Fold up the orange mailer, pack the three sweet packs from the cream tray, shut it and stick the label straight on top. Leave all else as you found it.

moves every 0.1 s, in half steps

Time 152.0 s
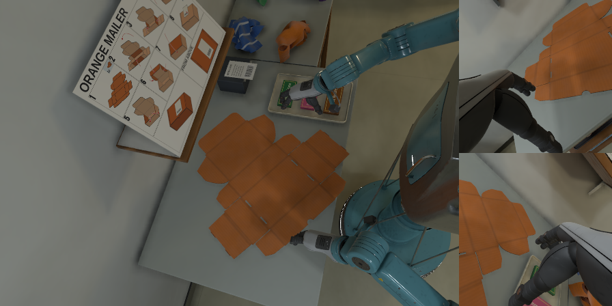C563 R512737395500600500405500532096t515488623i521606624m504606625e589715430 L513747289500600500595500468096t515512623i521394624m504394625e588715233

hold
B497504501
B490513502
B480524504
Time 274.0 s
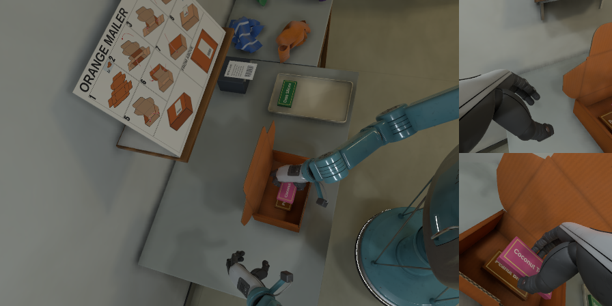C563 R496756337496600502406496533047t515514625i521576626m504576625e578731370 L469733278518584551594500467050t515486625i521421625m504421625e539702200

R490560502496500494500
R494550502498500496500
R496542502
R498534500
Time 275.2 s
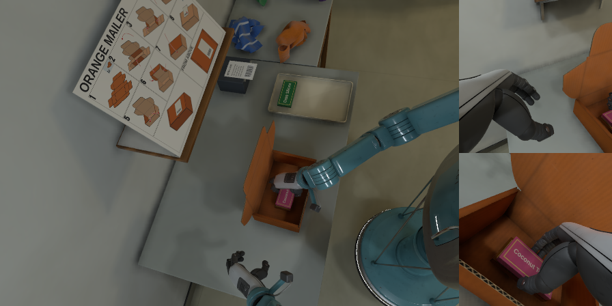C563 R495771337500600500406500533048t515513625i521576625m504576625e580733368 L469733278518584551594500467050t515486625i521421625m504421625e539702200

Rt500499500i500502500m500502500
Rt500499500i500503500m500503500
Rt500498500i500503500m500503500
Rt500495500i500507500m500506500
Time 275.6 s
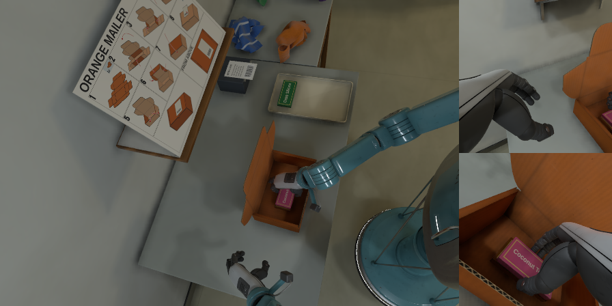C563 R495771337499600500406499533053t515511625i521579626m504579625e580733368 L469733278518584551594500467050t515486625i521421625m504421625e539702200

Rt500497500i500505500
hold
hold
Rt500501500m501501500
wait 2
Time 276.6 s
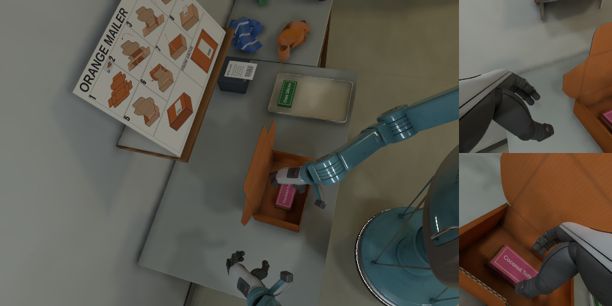C563 R497757337495600501406495533066t515506625i521587626m504587625e579732370 L469733278518584552594500467050t515486625i521421625m504421625e539702200

R533428531504500512500e515504536
R538450565504500508500e528506557
R542472589e540508571
R541488599500500500500e546508575
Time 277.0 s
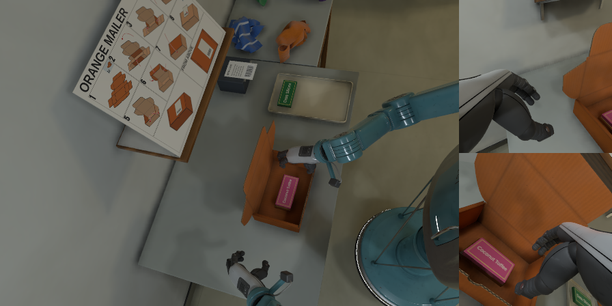C563 R505748352490599503406489533066t515506625i521587626m504587625e584733381 L469733278518584552594500467050t515486625i521421625m504421625e539702200

R537494603e552504575
R533496605e552496571
R521500607500500498500
R509506608500498496500
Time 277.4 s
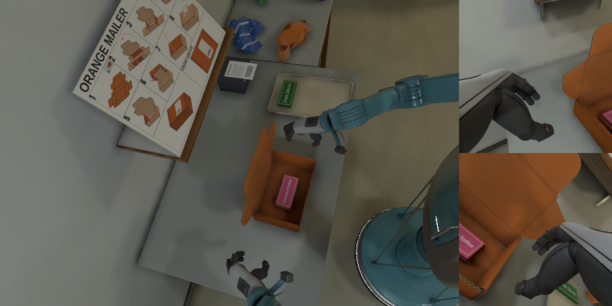C563 R511747371490599503406490533066t515506625i521587626m504587625e595732397 L469733278518584552594500467050t515486625i521421625m504421625e539702200

R495510608500498496500
R487512608498498496500
R483514610498498496500
R483514610498498496500
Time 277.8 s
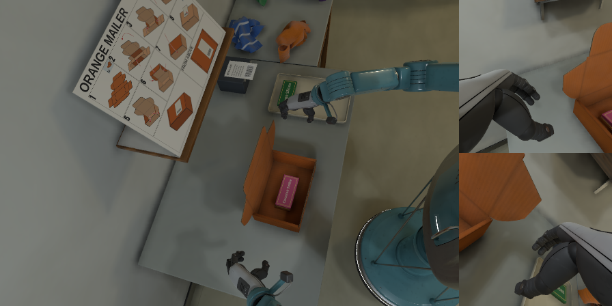C563 R508750397494600502405494531066t515506625i521587626m504587625e600728407 L469733278518584552594500467050t515486625i521421625m504421625e539702200

R483514608498498496500
R483514608500498496500
R483514608500498496500
R483514608498498496500
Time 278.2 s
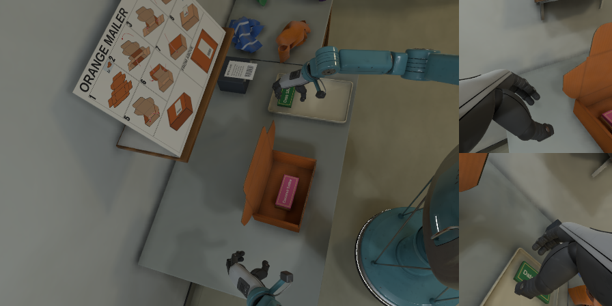C563 R504753420498600500404498529066t515506625i521587626m504587625e600722413 L469733278518584551594500467050t515486625i521421625m504421625e539702200

R483514608498498496500
R485512602500498496500
R492508564
hold
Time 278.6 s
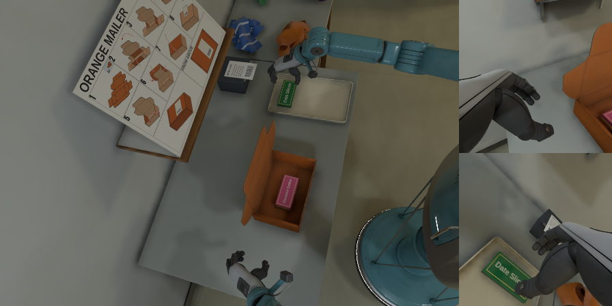C563 R502755437500600499404500528066t515506625i521587626m504587625e595716415 L469733278518584551594500467050t515486625i521421625m504421625e539702200

R500500502
hold
R500506500t500501500i500499500m500499500
R500536500t500503500i500498500
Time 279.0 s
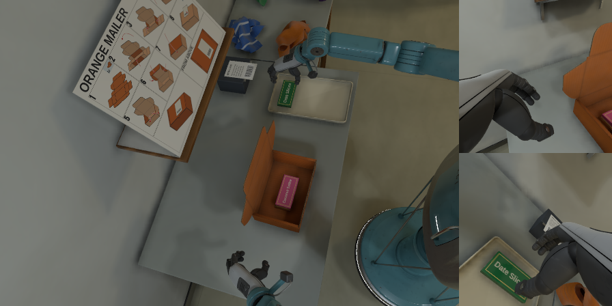C563 R502756437500600500404500528065t515507625i521587626m504587625e595716415 L469733278518584551594500467050t515486625i521421625m504421625e539702200

R500568500500502500500t500501500i500499500
R500576498t500503500i500498500m500498500
R500564498500502500500t500500499i500501500m500499500
R500550500i500501500
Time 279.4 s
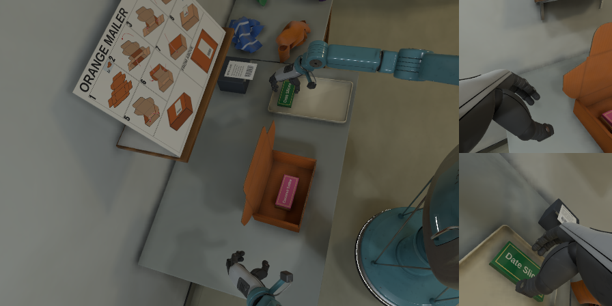C563 R502769437500600500404500529062t515509625i521585626m504586625e595719412 L469733278518584551594500467050t515486625i521421625m504421625e539702200

R500540500t500499500i500501500m500501500
R500522500
hold
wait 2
Rt500505500i500496500m500495500
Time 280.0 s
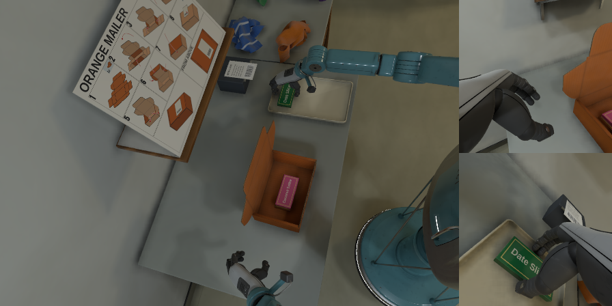C563 R502775437500600500404500530064t515508625i521586626m504586625e594721410 L469733278518584551594500467050t515486625i521421625m504421625e539702200

Rt500504500
Rt500504500i500496500m500495500
Rt500504500i500495500m500495500
Rt500504500i500495500m500495500
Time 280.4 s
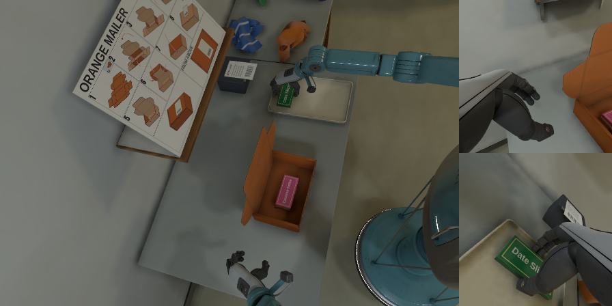C563 R502775437500600500404500530054t515512625i521581626m504580625e594721410 L469733278518584551594500467050t515486625i521421625m504421625e539702200

Rt500504500i500495500m500495500
Rt500500499i500499500m500499500
Rt500505499i500498499
Rt500509499i500496499m500498499
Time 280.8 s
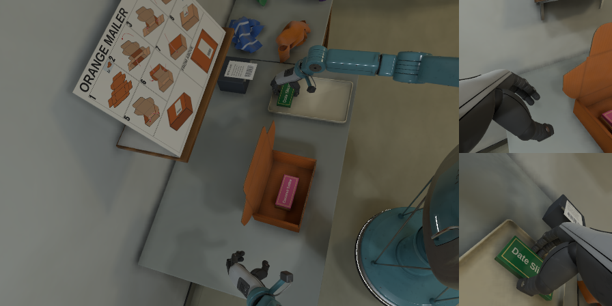C563 R502775437500600500404500530052t515512624i521579625m504579626e594721410 L469733278518584551594500467050t515486625i521421625m504421625e539702200

Rt501512499i500494499m500497499
R500500500t501510499
Rt501511499i500493499m500495499
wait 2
R500474500t500511499
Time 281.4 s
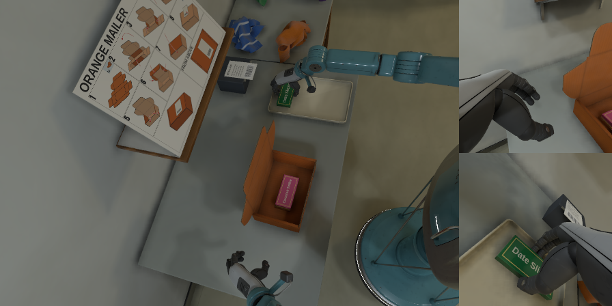C563 R502775437500600500404500530049t515514624i521578625m504578625e594721410 L469733278518584551594500467050t515486625i521421625m504421625e539702200

R500448498
R502432488
R507434470500500502500
R514448440e532506513
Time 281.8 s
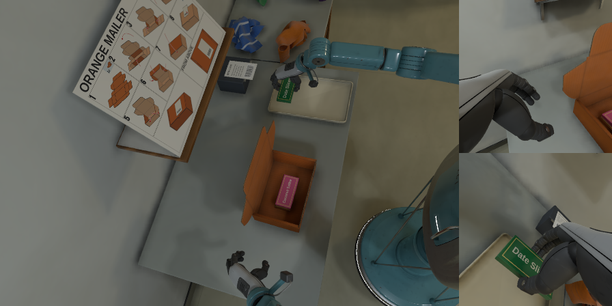C563 R502762434499600500404499530049t515514624i521578625m504578625e597719413 L469733278518584552594500467050t515486625i521421625m504421625e539702200

R520462415502502504500
R525474401502502504500
R525476397500502504500
R523476397500502504500
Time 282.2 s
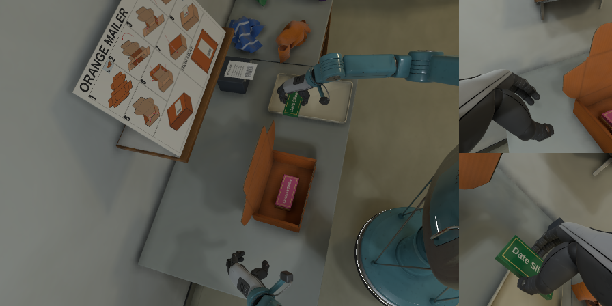C563 R508755412496600501405495531049t515514624i521578625m504578625e603724413 L469733278518584552594500467050t515486625i521421625m504421625e539702200

R523476397502502506500
R523476397
R521478397500502504500
R515480396500502504500
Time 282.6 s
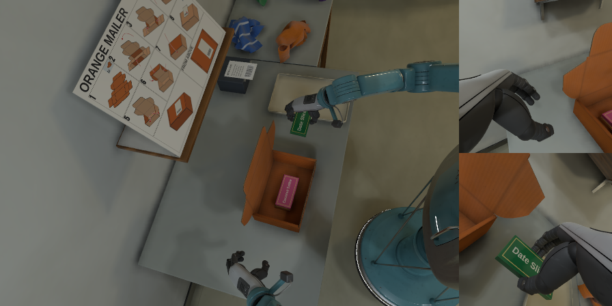C563 R513750390492600503406491533049t515514624i521578625m504578625e604729407 L469733278518584551594500467050t515486625i521421625m504421625e539702200

R505484396
R491490396500500500500
R477498395
R467502397
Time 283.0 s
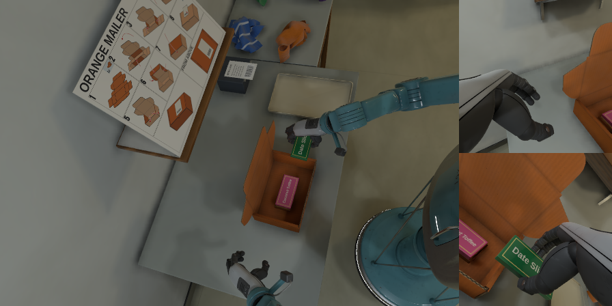C563 R510749368491600503406491533049t515514624i521578625m504578625e595734395 L469733278518584551594500467050t515486625i521421625m504421625e539702200

R463506401500500498500
R461506401e444492432
R461506401498500498500
R461506401
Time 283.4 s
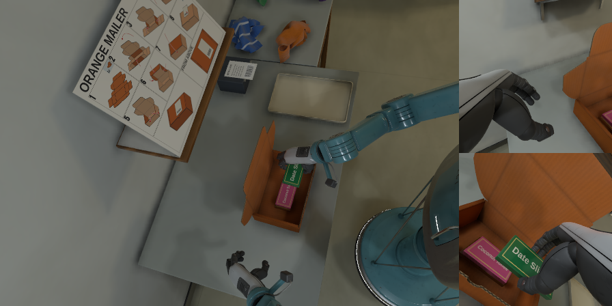C563 R502750346493600502406493534049t515514624i521578625m504578625e583733380 L469733278518584551594500467050t515486625i521421625m504421625e539702200

R465506407498500498500
R478502441
R493500480
hold
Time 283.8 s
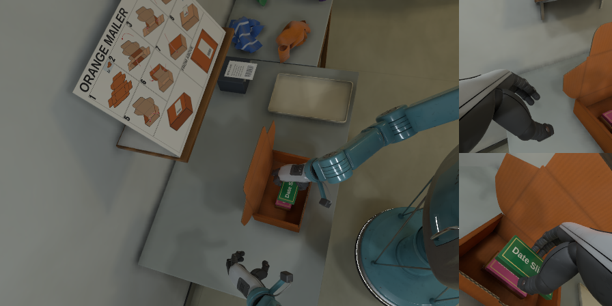C563 R498751336494600502406493534049t515514624i521578625m504578625e578731370 L469733278518584551594500467050t515486625i521421625m504421625e539702200

hold
R488530504498498496500
R480558507496498492500
R480564509496498490500
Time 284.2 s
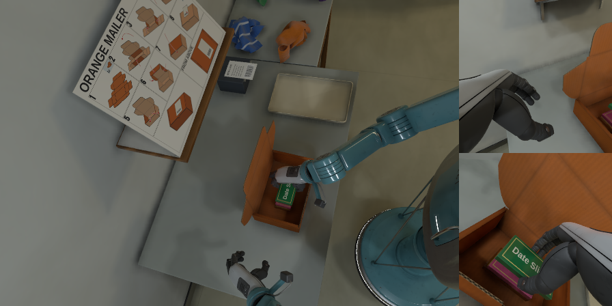C563 R495759337498600500406498533049t515514624i521578625m504578625e578731369 L469733278518584551594500467050t515486625i521421625m504421625e539702200

R486554508498498494500
R492544504
R498536502
R500520500500500500500
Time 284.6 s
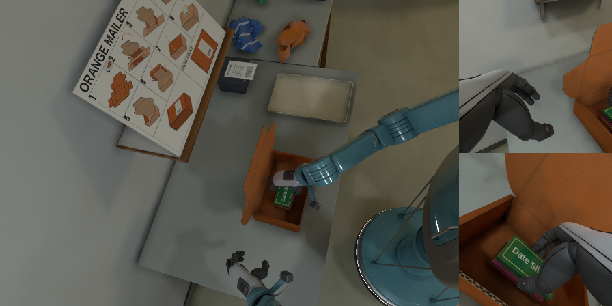C563 R494768338500600500405500532049t515514624i521578625m504578625e579732368 L469733278518584551594500467050t515486625i521421625m504421625e539702200

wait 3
Rt501505500i500497500m500498500
Rt499500500i500499500m500499500
Rt500499500i500501500m500501500
Rt500499500i500502500m500502500
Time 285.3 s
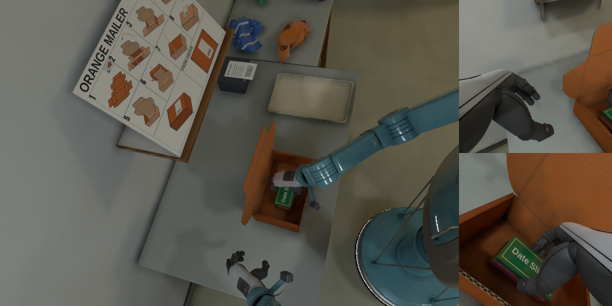C563 R494768338500600500405500532052t515512624i521579625m504579625e579732368 L469733278518584551594500467050t515486625i521421625m504421625e539702200

Rt500499500i500503500m500503500
Rt500498500i500503500m500503500
Rt500495500i500506500m500506500
Rt500496500
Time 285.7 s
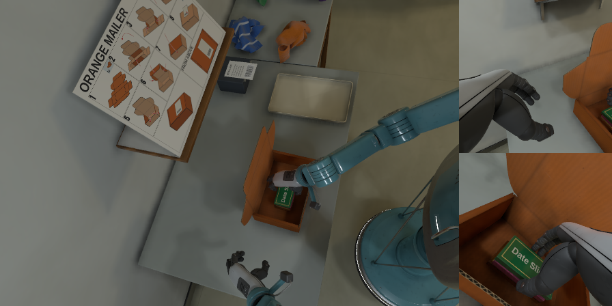C563 R494768338500600500405500532061t515509624i522584625m504584625e579732368 L469733278518584551594500467050t515486625i521421625m504421625e539702200

hold
hold
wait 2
R504472498t500506500i500494500m500495500e492492508 L498500506508494498500
R508440498500500502500 L494500514518490496500
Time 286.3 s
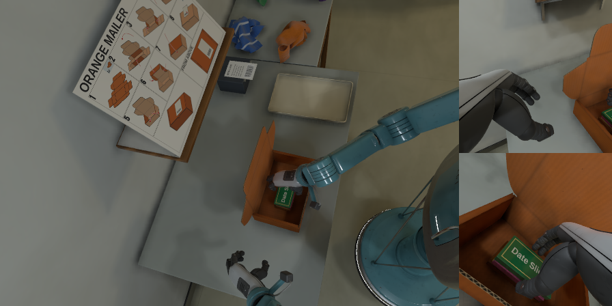C563 R494766337500600500405500532062t515508624i521585625m504585625e579732369 L468733279518583554595500468050t515486625i521421625m504421625e539702200

R516422498502500510500t500506500i500495500m500495500 L494500518522488497500
R526422505500500516500t500504500m500499500 L494500518522488497500
R535438535488502516500t501511499i499493500m500496499e531514551 L494500518522488497500e506510500
R538458569474500515500t500501500i500499500m500499500e550512591 L493500520522488497500
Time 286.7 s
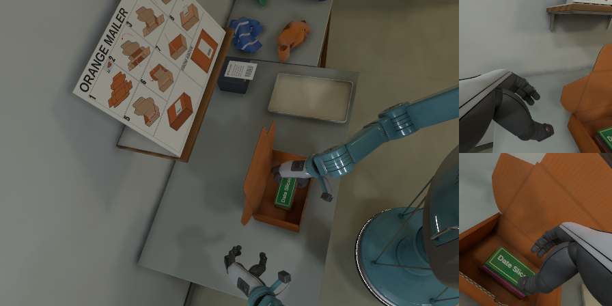C563 R498751338491600499406492532051t515515624i521580625m504581625e581732375 L467733282515574566597502476050t515486625i521421625m504421625e541705200

R537476593462500513500t500498500m500499500e569512604 L493502520520488497500
R535484599458500511500e581510594 L495502522520488497500
R531486601458500509500e586506578 L495504522520488497500
R525484601458500511500e584500568 L495506524520488497500
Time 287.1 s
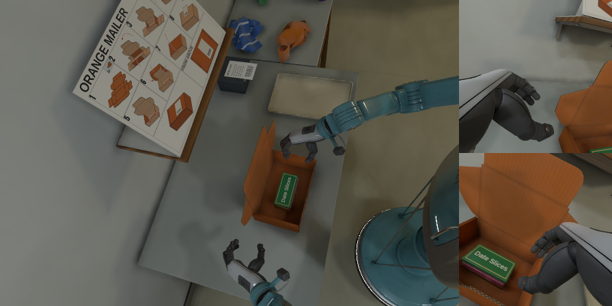C563 R506746359482593468406494535050t515515624i521579625m504580625e597734395 L465733288510561579599503486050t515486625i521421625m504421625e542709201

R511476598456504515500 L495506526518490496500
R497466596456508517500 L497510526512492498500
R484458590458512517500 L499510522506496498500
R474454583458514517500 L501512520
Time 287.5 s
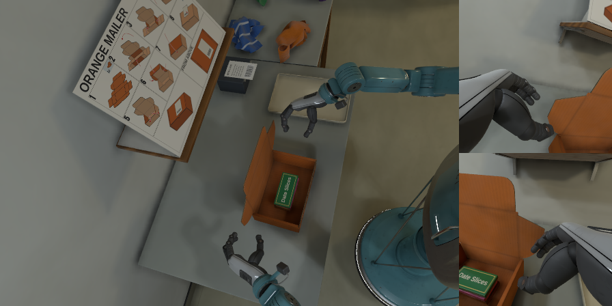C563 R506738379470576442409495541050t515515624i521579625m504580625e609733405 L465734293506553585600502491050t515486625i521421625m504421625e542713204

R468456577458516517500 L500510518502500500500
R464462567462514517500 L502512518
R463492523474510511500 L502512518
R463520479488506506500 L502510516
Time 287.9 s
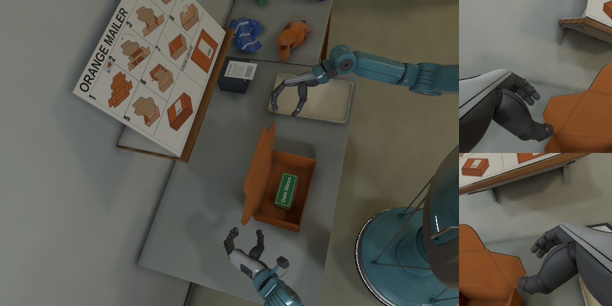C563 R499730391457555429413498550050t515515624i521579625m504580625e607732405 L465736297506552585600502491050t515486625i521421625m504421625e541715207

R475522469 L500506510
hold
R500500498500500500500
hold
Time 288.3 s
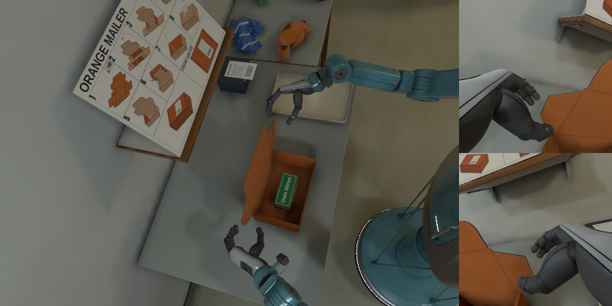C563 R495733387455553428414498551050t515515624i521579625m504580625e605734402 L465737299506552585600502491050t515486625i521421625m504421625e541715208

hold
hold
hold
L500502498
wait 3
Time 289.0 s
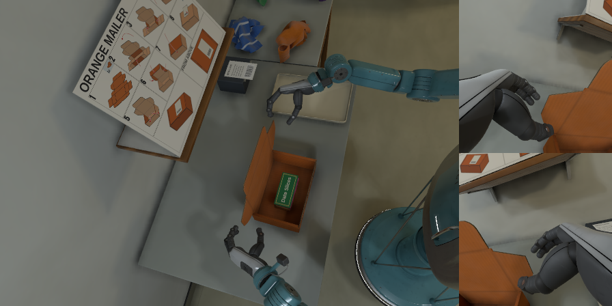C563 R495733387455553428414498551050t515515624i521579625m504580625e605734402 L465738298506552585600502491050t515486625i521421625m504421625e541715208

R488512490498498496500t500505500i500495500m500495500 L496510516498506496500t500495500i500505500m500505500
R477522477498496492500 L491520532496510492500
R473526471498496494500t500505500i500495500m500495500 L495524540498508494500t500495500i500505500m500505500
R477522471t500504500i500496500m500495500 L501522536t500495500i500505500m500505500
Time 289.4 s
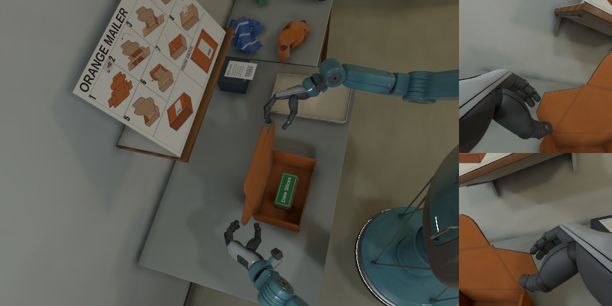C563 R491736383459553426413502549041t515519624i521574625m504575625e601734399 L464741304513553584599498487041t515482625i521425625m504426625e538716214

R483520476t500503500i500496500m500495500 L503518530t500496500i500505500m500505500
R487514482t500503500i500496500m500495500 L499514524t500496500i500505500m500505500
R492510490t500504500i500496500m500495500 L498508514t500495500i500505500m500505500
R496502498t500504500i500496500m500495500 L498502504t500495500i500505500m500505500
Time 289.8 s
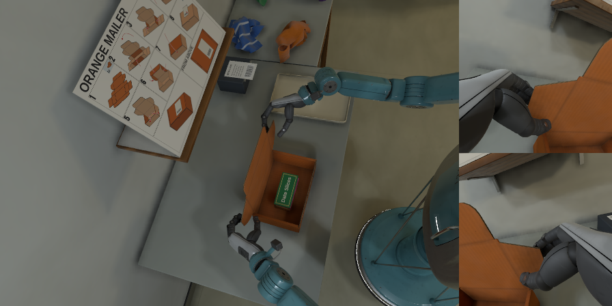C563 R488740379459553426413502549031t515523624i521569625m504568625e599735397 L464744309513553584599498486030t515477625i521432625m504432626e538718218

Rt500504500i500496500m500495500 Lt500495500i500505500m500505500
Rt500504500i500496500m500495500 L498500498t500495500i500505500m500506500
R498500502t500504500i500496500m500495500 Lt500495500i500505500m500506500
Rt500504500i500496500m500495500 Lt500495500i500505500m500506500
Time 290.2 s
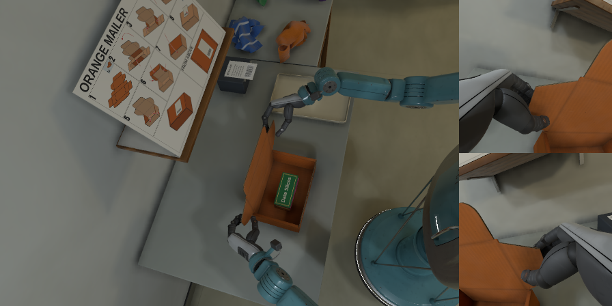C563 R488740379459553426413502549021t516527624i521564625m504562625e599734397 L464744308513553584599498486017t516471625i521438625m504439626e537718218

R500500502t500504500i500496500m500495500 L498500500t499494500i500505500m500506500
R500500502t500504500i500496500m500495500 Lt499494500i500505500m500506500
R500500504t499504500i500495500m500495500 L498500500t500494500i500505500m500506500
Rt499505500i500495500m500495500 Lt500494500i500505500m500501500
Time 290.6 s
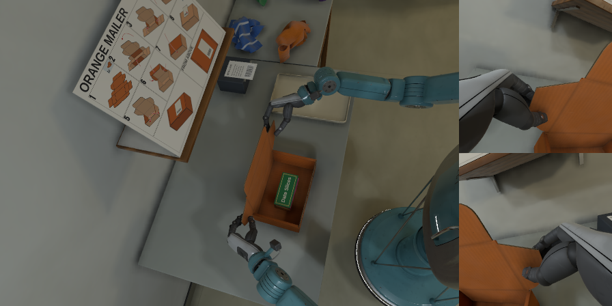C563 R488740379459553426413502549011t515532624i521559625m504556625e599734397 L463744308512553584599498487004t515464625i521444626m504446626e537718218

Rt500505500i500495500m500495500 Lt500494500i500506500
R500500500500502500500t500505500i500495500m500496500 L500502498500498500500t500495498i500502499m500503498
R506502496500516500500t500505500i500495500m500499500 L508502498498486500500t501491496i500505497m500507497
R512502490500528500500t500503499i500499499m500498499 L516502498498472500500t502486494i499508495m501509496
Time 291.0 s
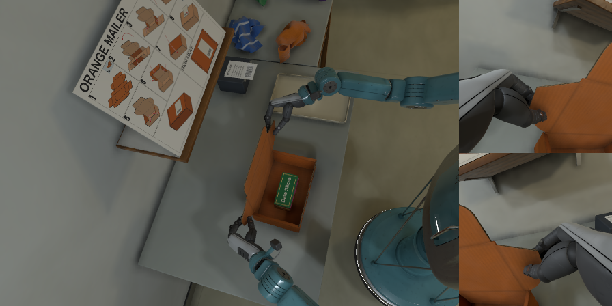C563 R488740379456553428415502553002t515536625i521553626m504553626e600735396 L464744308509554584600498490000t515461625i521447625m504446626e538718217

R516500488500534500500t501508497i499496498m500496498 L520500499500466500500t502485494
R514500488500536500500t501512495i499494496m500493496 L518498500500464500500
R514500488500538500500t502514495i499492497m500492496e518530442 L516498500500462500500e547558527
R514500486500538498500t502514495m501491495e513522448 L518498500500462500500t502486495m500509496e547556535
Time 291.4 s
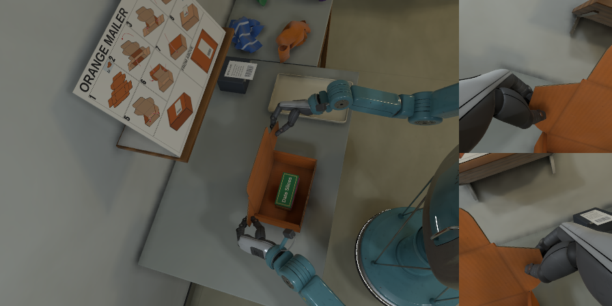C563 R490740378438553442432502573000t514538624i521551624m504554626e605742385 L467744308487554583599498516000t515460624i521448624m505446626e547729219

R514500484502538498500e509518450 L518498502500462500500e547552545
R512500484502538500500e505514450 L518498504500462500500e545548553
R510500482500536500500m500490495e501512450 L518498508500462500500e542542559
R509500480500536500500e495508450 L518498510500464500500
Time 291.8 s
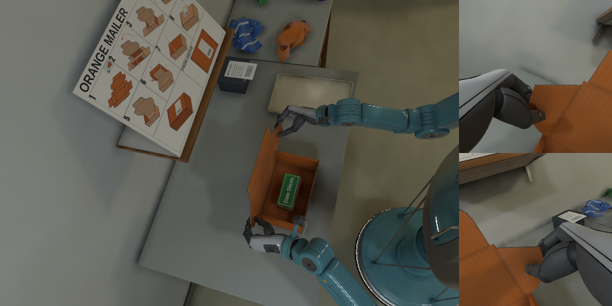C563 R493740376425554461455501589000t514539623i521551624m505555626e606745375 L469744307465555576590499543000t514460624i520448624m504445627e556738229

R509500478500536500500e491506452 L520498513500464500500
R509500476500536500500e487502458 L520500513500464500500
R507500472500532500500e485498466 L522500517500468500500e522514557
R507500468500528500500e483496474 L523500521500472500500t504487495m501511494e507504542
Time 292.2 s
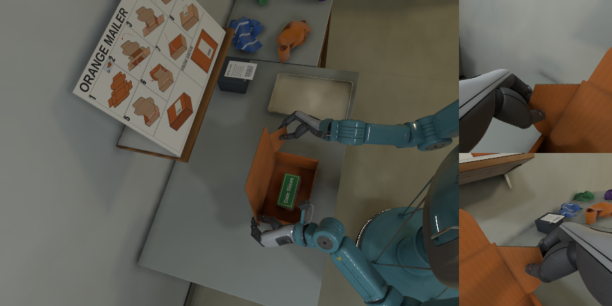C563 R495739374418554482479500598000t514539623i521552625m504554626e605746367 L473744308446555564577499564000t514460624i520447624m504445627e562743241

R505500468500520500500t503512496e485496478 L523500523500480500500e499502532
R505500468500514500500e487498482 L523500525500486500500e499500526
R501500468500510498500e486496486 L521498527500490500500e497498524
R499500468500508498500m500494497e482494488 L519498527500492500500e493496524
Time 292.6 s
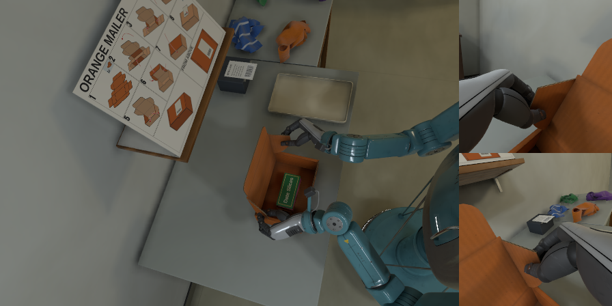C563 R496739368416554493492500600000t516538624i521552625m504551625e602746363 L477744312438554557567500574000t516460624i520447625m505447625e562744247

R495500468498508500500e482494490 L515500528500494498500m500507497e491496524
R497504468500506502500e486494494 L515502528500494500500e491496520
R507508474502502508500e504500510 L519508519504498508500e496498498
R519516479504498514500e521506529 L524516509506502514500e511506478
